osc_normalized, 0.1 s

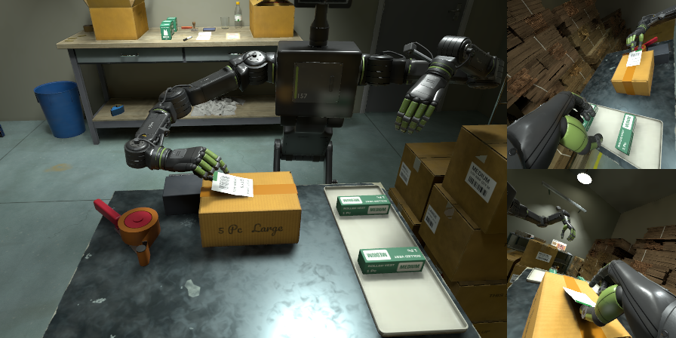R 506 -282 170, -9 73 -68, 26 67 69, 24, tips 15 19 124, 15 71 126, 7 44 74, -10 40 66, -22 39 59. L 409 211 290, 1 -19 -98, -81 57 -12, 34, tips 15 -22 124, 21 -72 125, 4 -71 125, -13 -72 121, -28 -74 109. Base. Camera 1297 -122 680, -85 -7 -53, -8 100 0

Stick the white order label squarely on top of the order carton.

[0.001, 0.030, -0.011, 0.007, -0.017, 0.001, 0.49, 0.000, 0.000, 0.000, 0.000, 0.000, 0.000, 0.000, 0.000, 0.000, 0.000, 0.000, 0.000, 0.000, 0.000, 0.000, 0.043, -0.139, -0.031, 0.019, 0.017, 0.078, 0.43, 0.000, 0.000, 0.000, 0.000, 0.000, 0.000, 0.000, 0.000, 0.000, 0.000, 0.000, 0.000, 0.000, 0.000, 0.000, 0.000, 0.000, 0.000]
